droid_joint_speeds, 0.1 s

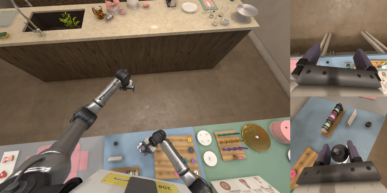R joints -11 13 -42 99 54 -91 79, 120 5 188, -61 51 -60, 64 77 0, 48. L joints 32 21 -38 79 34 -94 30, 543 202 273, 0 0 -100, 0 -100 0, 94. Torso joints 680. Base. Camera 215 8 1003, 36 5 -93, 15 -99 0

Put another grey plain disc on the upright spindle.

[0.01, -0.01, 0.00, -0.04, -0.02, 0.03, -0.02, 0.34, 0.00, 0.00, 0.00, 0.00, 0.00, 0.00, 0.00, 0.00, 0.000, 0.000, 0.000, 0.00]
